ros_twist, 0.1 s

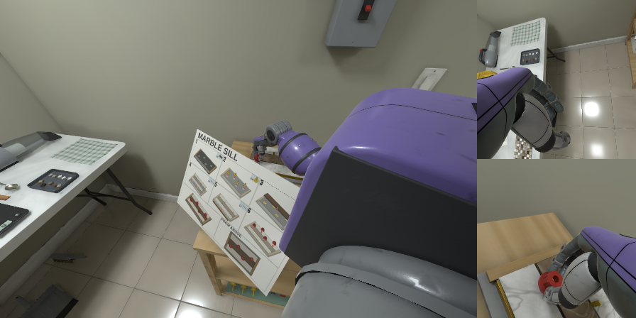R 439 -565 50, 0 0 -100, 86 -51 0, 17, tips 15 31 124, 23 64 125, 6 62 124, -10 41 58. L 558 293 503, -37 21 -91, -79 44 42, 30, tips 15 -24 125, 23 -69 125, 6 -69 125, -10 -40 66. Base. Head -49 41. Camera 122 -62 548, 50 -56 -66, -75 -66 0

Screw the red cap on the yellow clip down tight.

right_twist: {linear: {x: 0.000, y: 0.000, z: 0.000}, angular: {x: 0.00, y: 0.00, z: 0.00}}
right_gripper: {position: 0.002}
right_thumb: {thumb_x: 0.000, thumb_y: 0.000, thumb_z: 0.000}
right_index: {index_x: 0.000, index_y: 0.000, index_z: 0.000}
right_middle: {middle_x: 0.000, middle_y: 0.000, middle_z: 0.000}
right_ring: {ring_x: 0.000, ring_y: 0.009, ring_z: -0.016}
left_twist: {linear: {x: 0.000, y: 0.000, z: 0.000}, angular: {x: 0.00, y: 0.00, z: 0.00}}
left_gripper: {position: 0.030}
left_thumb: {thumb_x: 0.000, thumb_y: 0.000, thumb_z: 0.000}
left_index: {index_x: 0.000, index_y: 0.000, index_z: 0.000}
left_middle: {middle_x: 0.000, middle_y: 0.000, middle_z: 0.000}
left_ring: {ring_x: 0.000, ring_y: 0.000, ring_z: 0.000}
cmd_vel: {linear: {x: 0.000, y: 0.000}, angular: {z: 0.00}}
head: {pan: 0.00, tilt: 0.00}
